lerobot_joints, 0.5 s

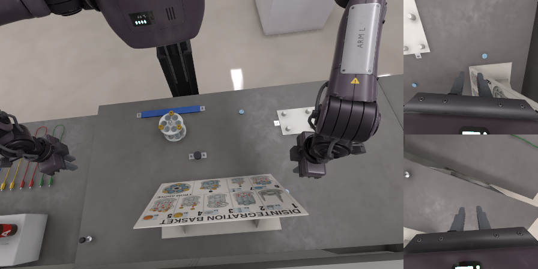R joints 107 74 -121 106 -75 0 11, 416 -387 159, 1 0 -100, -94 -35 -1, 25. L joints 102 47 -117 78 -74 12 15, 545 337 179, 0 0 -100, 97 -26 0, 27. Torso joints 816. Base. Camera 666 83 790, -40 -2 -92, 14 99 -9
{"right_j1.pos": 107.1, "right_j2.pos": 73.9, "right_j3.pos": -120.7, "right_j4.pos": 106.3, "right_j5.pos": -74.8, "right_j6.pos": 0.2, "right_j7.pos": 10.5, "right_grip.pos": 22, "left_j1.pos": 102.1, "left_j2.pos": 47.4, "left_j3.pos": -117.2, "left_j4.pos": 77.9, "left_j5.pos": -73.7, "left_j6.pos": 11.8, "left_j7.pos": 15.3, "left_grip.pos": 24, "t1.pos": 816.4, "forward.pos": 0.0, "left.pos": 0.0, "turn_left.pos": 0.0}

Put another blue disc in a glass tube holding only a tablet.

{"right_j1.pos": 107.5, "right_j2.pos": 75.1, "right_j3.pos": -120.7, "right_j4.pos": 107.3, "right_j5.pos": -75.1, "right_j6.pos": -0.2, "right_j7.pos": 10.4, "right_grip.pos": 22, "left_j1.pos": 102.7, "left_j2.pos": 48.4, "left_j3.pos": -117.0, "left_j4.pos": 79.9, "left_j5.pos": -73.9, "left_j6.pos": 11.2, "left_j7.pos": 16.1, "left_grip.pos": 24, "t1.pos": 816.4, "forward.pos": 63.3, "left.pos": 32.0, "turn_left.pos": 0.0}
